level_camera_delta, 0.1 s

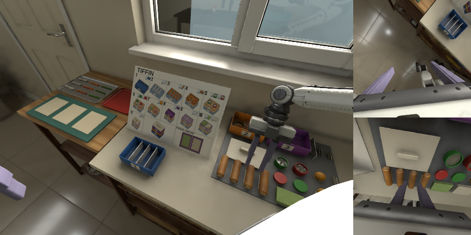R 282 518 290, -21 87 -44, 90 0 -44, 37. L -348 290 83, 0 100 0, 91 0 41, 128. Base. Head -24 44. Camera 585, 0 70 72, 100 0 0

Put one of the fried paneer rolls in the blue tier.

R499509500500500500500 L500500500 B500500500 E501500
